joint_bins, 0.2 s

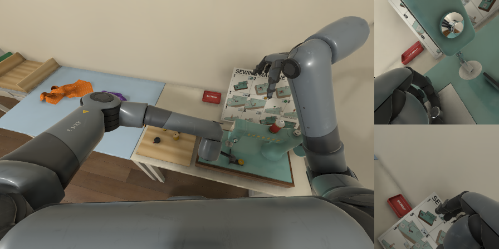R joints 17 39 2 135 35 -106 26, 506 -288 362, 3 -5 -100, 100 6 3, 96, tips 17 -13 122, 29 106 123, 6 107 125, -18 107 121. L joints 68 17 -92 96 -153 71 -86, 399 -130 58, 0 -1 -100, -96 26 0, 6, tips 17 -28 107, 25 -57 108, 6 -44 75, -13 -40 67. Torso joints 734. Base. Camera 120 -2 695, 54 -1 -84, -3 -100 0

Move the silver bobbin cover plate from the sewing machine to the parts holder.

128 128 128 128 128 128 128 255 128 128 128 128 128 128 128 128 128 128 128 128 128 128 128 128 129 128 128 0 128 124 127 128 130 126 128 128 126 128 128 126 128 128 128 128
